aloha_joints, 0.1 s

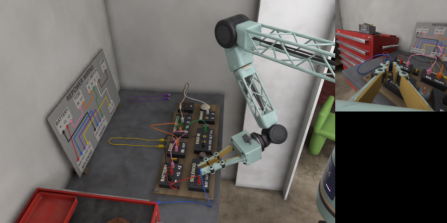R joints 45 89 134 -71 -91 -41, 573 -92 82, 84 49 -22, 50 -86 0, 13. Torso joints 332. Base. Camera 528 738 1027, 17 -77 -61, -98 -18 -6
[0.784, 1.545, 2.342, -1.234, -1.582, -0.710, 0.07, 0.332, 0.000, 0.000, 0.000]

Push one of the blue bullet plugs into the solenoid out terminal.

[0.783, 1.555, 2.331, -1.228, -1.578, -0.709, 0.00, 0.332, 0.000, 0.000, 0.000]
